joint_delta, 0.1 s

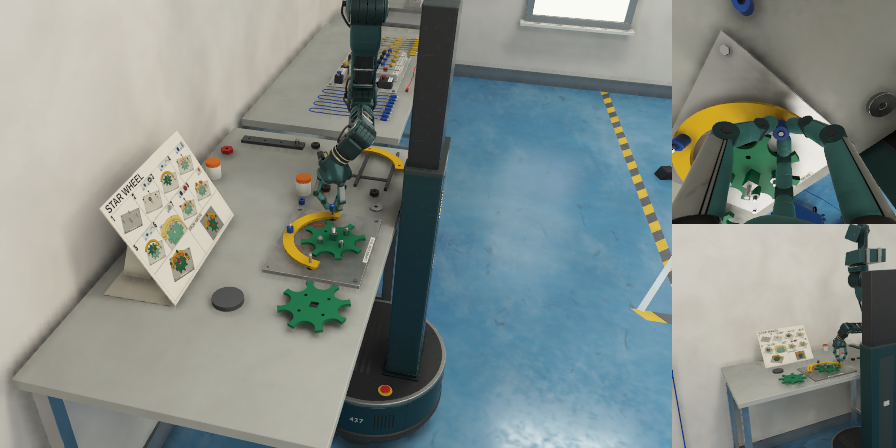R joints -101 -31 128 -40 -96 -94, 127 129 59, 0 -1 -100, -98 -17 0, 13, tips 0 -18 152, 10 6 152, -13 8 151. Torso joints 820. Base. Camera -228 1664 1053, 18 -81 -56, -97 -23 2

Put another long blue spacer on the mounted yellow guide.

R500500472502522519488t500514493i488488491m511490492 B500500500
